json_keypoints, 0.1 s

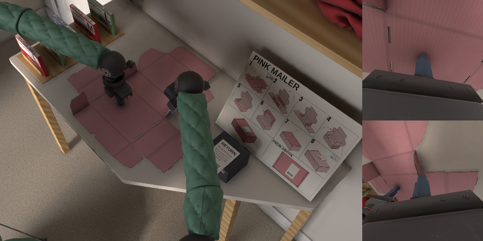R 848 -73 79, -1 35 -94, 5 -93 -35, 0. L 746 117 15, 0 0 -100, 5 -100 0, 0. Base. Camera 347 -705 1185, 36 43 -82, 76 -65 0
{"right": {"points": [849.2, -115.8, 191.5, 847.0, -64.0, 82.9, 848.0, -82.7, 75.8]}, "left": {"points": [745.6, 116.8, 134.9, 746.1, 107.0, 14.9, 745.1, 127.0, 14.9]}, "base": [0.0, 0.0, 0.000]}

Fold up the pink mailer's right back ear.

{"right": {"points": [846.5, -64.7, 190.4, 845.1, -23.8, 77.2, 846.2, -43.1, 72.0]}, "left": {"points": [744.8, 116.7, 130.9, 745.3, 106.9, 10.8, 744.2, 126.8, 10.9]}, "base": [0.0, -0.1, -0.001]}
